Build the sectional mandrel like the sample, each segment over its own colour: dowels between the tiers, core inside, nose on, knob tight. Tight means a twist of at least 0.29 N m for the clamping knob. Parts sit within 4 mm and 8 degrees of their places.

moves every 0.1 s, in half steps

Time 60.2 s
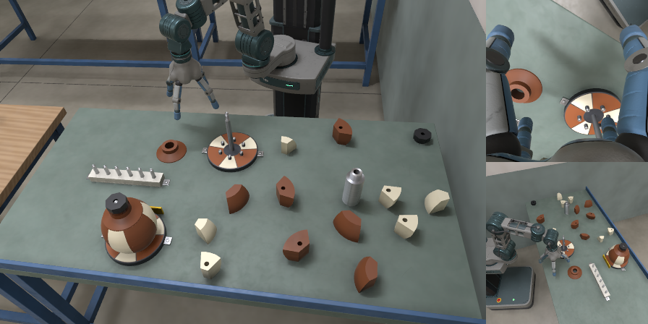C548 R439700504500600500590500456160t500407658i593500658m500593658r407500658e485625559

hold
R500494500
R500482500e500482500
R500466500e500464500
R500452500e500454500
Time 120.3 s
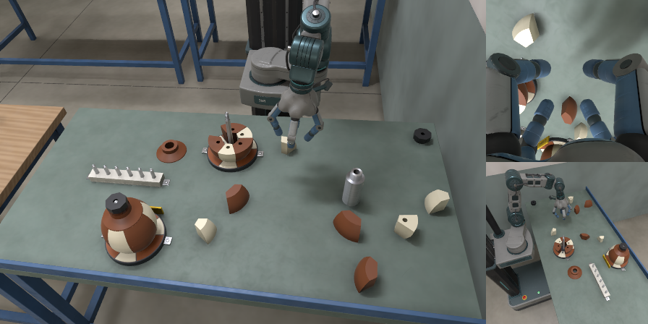C548 R523691444491600498478496402063t500459657i541500658m500541657r459500657e542607515

R585484427506482486500
R585488427504482486500
R585492427502482487500
R585496427501482490500e510530431
R585502427500482496500e519534430
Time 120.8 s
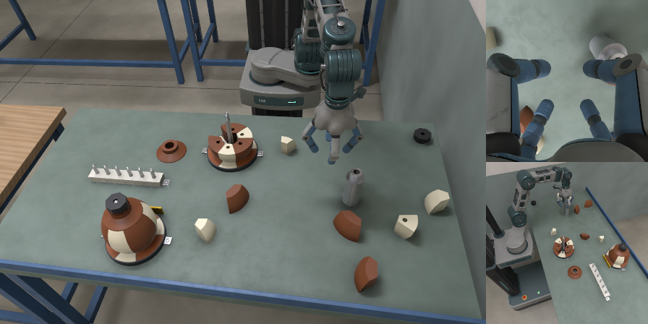C548 R547688425500600501494501400063t500459657i541500658m500541657r459500657e543613497

R587508426496482497500e525538432
R587512426493482495500e523540438
R585518427490480494500
R584522428487480493500
R584530428486482494500
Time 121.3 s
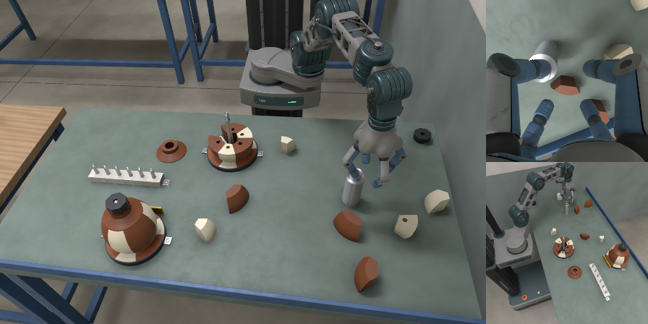C548 R570692406503600495511495401063t500459657i541500658m500541657r459500657e550624480

R582536429485482492500
R579542432485480492500
R572548436486480494500
R564552445486482496500
R549552456488486495500
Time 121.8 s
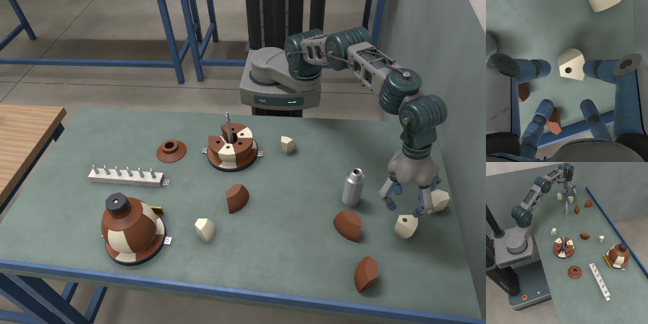C548 R590704390508599485527484405063t500459657i541500658m500541657r459500657e557639467

R533544469491488496500
R518536479495492498500
R507526487
hold
R499502498497500499500
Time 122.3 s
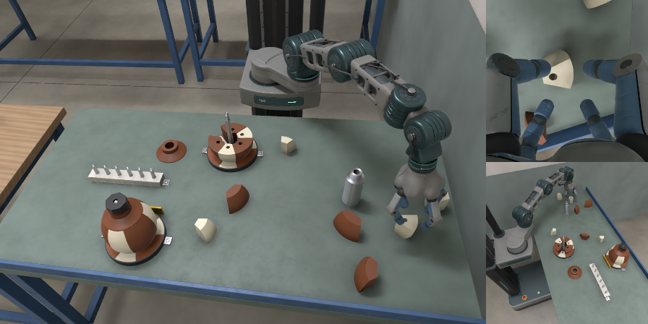C548 R594711386509598483532481407063t500459657i541500658m500541657r459500657e559645463

hold
hold
hold
R496514500500498500500
R496530500500494500500
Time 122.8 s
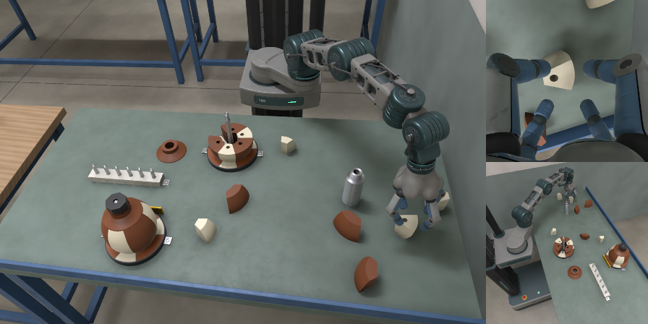C548 R594713386510598482533480408063t500459657i541500658m500541657r459500657e559645464

R496544500499494498500e502514504
R494548501499496498500e503514501
R497542504
R498528501
R500514500
